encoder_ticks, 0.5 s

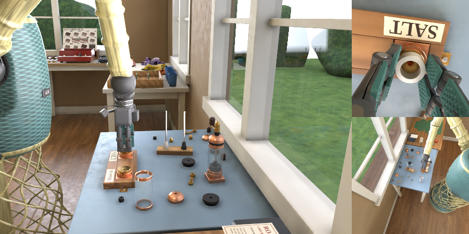R joints 137 8 31 133 -70 -28 88, 493 -43 866, 0 0 -100, 1 100 0, 36. Torso joints 613. Base. Camera 711 -1111 1310, -3 95 -30, 100 4 1
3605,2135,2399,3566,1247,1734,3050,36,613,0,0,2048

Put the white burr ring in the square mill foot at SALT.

3604,2133,2397,3567,1244,1738,3054,59,613,0,0,2048
